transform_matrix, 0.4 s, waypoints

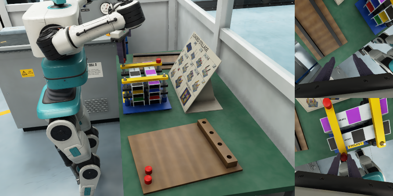R 322 26 1015, 1 0 -100, -49 -87 0, 25. L 380 320 1037, 0 0 -100, -56 -83 0, 68. Base. Camera 232 -1161 1539, 15 83 -55, 98 -20 -4
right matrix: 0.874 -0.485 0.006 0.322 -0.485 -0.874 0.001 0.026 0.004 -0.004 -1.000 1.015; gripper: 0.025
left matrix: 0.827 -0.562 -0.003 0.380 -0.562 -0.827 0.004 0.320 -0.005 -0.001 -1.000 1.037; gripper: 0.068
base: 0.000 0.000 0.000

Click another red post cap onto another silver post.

right matrix: 0.875 -0.485 0.006 0.322 -0.485 -0.875 0.001 0.026 0.005 -0.004 -1.000 1.003; gripper: 0.000
